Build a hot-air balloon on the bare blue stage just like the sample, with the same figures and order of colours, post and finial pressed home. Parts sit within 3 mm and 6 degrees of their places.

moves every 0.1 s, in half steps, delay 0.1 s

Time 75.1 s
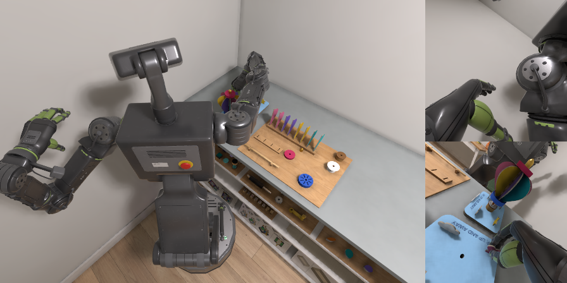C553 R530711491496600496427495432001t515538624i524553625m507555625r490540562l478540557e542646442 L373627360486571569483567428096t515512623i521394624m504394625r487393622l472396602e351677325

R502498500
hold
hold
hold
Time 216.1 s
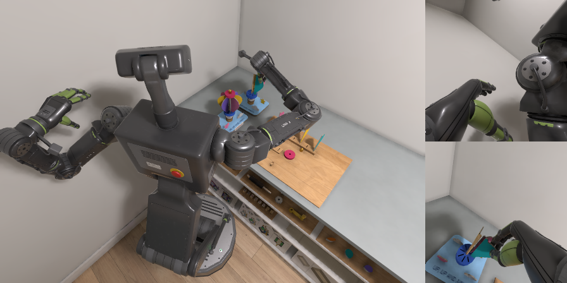C553 R555674480497599514565492576000t515539625i523555626m507554626r490541563l479540557e579646390 L379627384509571570460567438096t515512623i521394624m504394625r487393622l472396602e347677358

hold
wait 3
R500500500500498500500
hold
R500502500
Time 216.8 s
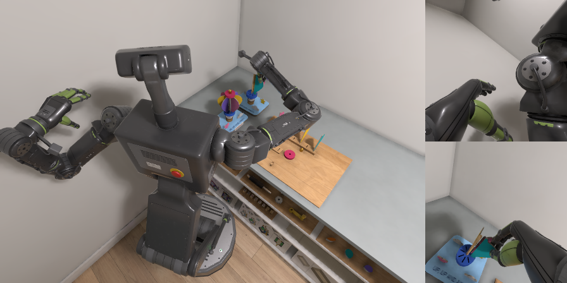C553 R555674480497599514564492576000t515539625i523555626m507554626r490541563l479540557e579646390 L379627384509571570460567438096t515512623i521394624m504394625r487393622l472396602e347677358

R500502502
R500502502
R502502500
R502504500
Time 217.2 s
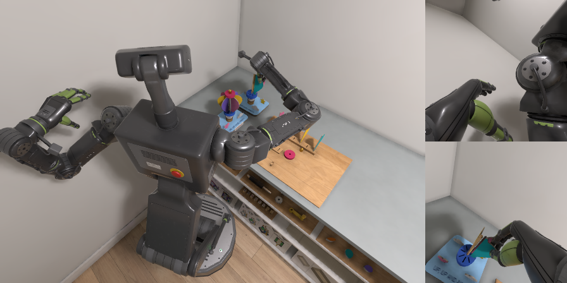C553 R554674480497599514564492576000t515539625i523555626m507554626r490541563l479540557e579647390 L379627384509571570460567438096t515512623i521394624m504394625r487393622l472396602e347677358

R502506500
hold
hold
hold
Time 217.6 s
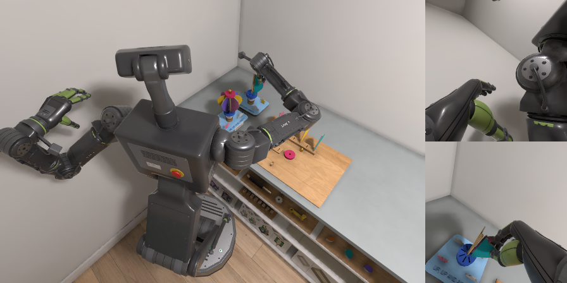C553 R555675480496599514564492577000t515539625i523555626m507554626r490541563l479540557e579647390 L379627384509571570460567438096t515512623i521394624m504394625r487393622l472396602e347677358

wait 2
R500508498
R502514500500498500500
R505512503500488500500
R507504505500480500500
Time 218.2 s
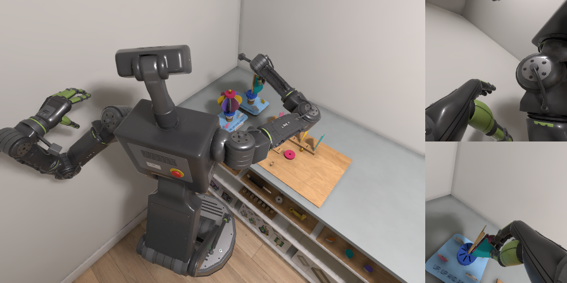C553 R555677480496599514563492578000t515539625i523555626m507554626r490541563l479540557e579648389 L379627384509571570460567438096t515512623i521394624m504394625r487393622l472396602e347677358

R507500507502474500500
R507498509502468500500
R510498511500466500500
R508498513500466500500
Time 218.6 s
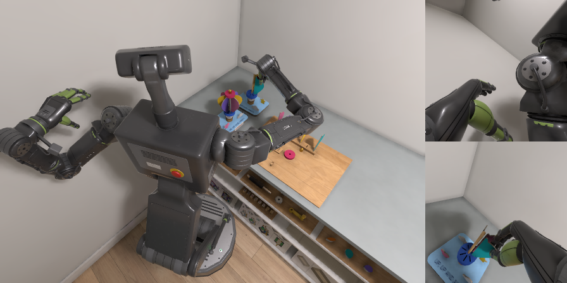C553 R556678482494599513545491589000t515539625i523555626m507554626r490541563l479540557e581649386 L379627384509571570460567438096t515512623i521394624m504394625r487393622l472396602e347677358

R508498513500466500500
R506498513500466500500
R504498514502466500500e502492500
R502498512502466500500
